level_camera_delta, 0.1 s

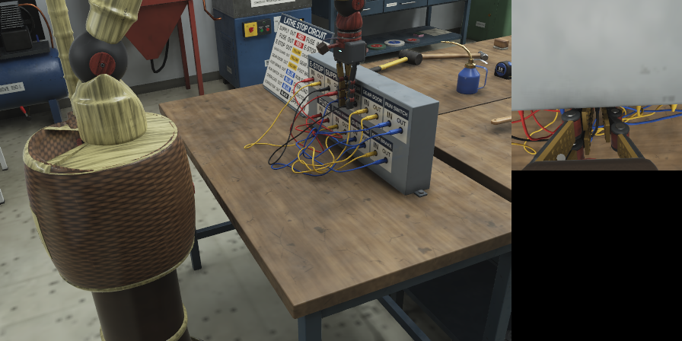R 230 528 1363, 0 100 0, 37 0 -93, 10. Base. Camera 716, -3 47 88, 100 7 0

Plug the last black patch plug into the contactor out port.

R500500500500500500515 B500500500
